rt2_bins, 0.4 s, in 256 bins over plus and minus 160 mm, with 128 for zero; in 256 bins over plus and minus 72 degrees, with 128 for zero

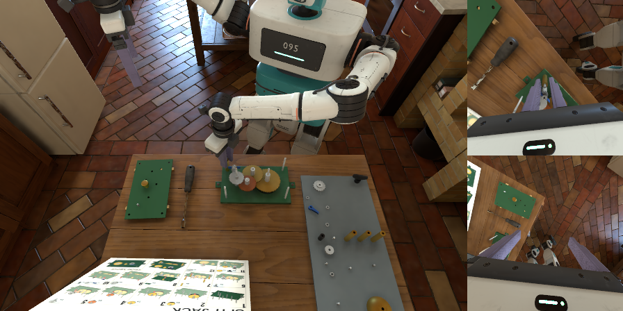R 450 -361 357, 0 0 -100, -68 -73 0, 128. L 454 -65 75, 0 0 -100, -99 11 0, 22. Base. Camera 844 210 812, -47 -30 -83, -49 87 -3

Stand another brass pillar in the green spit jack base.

0 128 128 128 128 128 128 0 129 136 176 128 128 128 211 128 128 128
